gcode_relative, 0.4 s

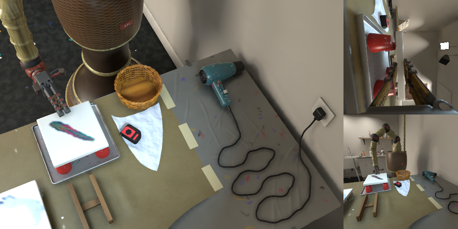R 366 -429 87, 99 -12 1, -1 0 100, 17. Base. Camera 1131 -662 1370, -34 36 -87, 66 75 5

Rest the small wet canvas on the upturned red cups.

G91 G1 X-1.1 Y0.6 Z-12.8 A-0.3 B-0.2 C0.3 S8.7
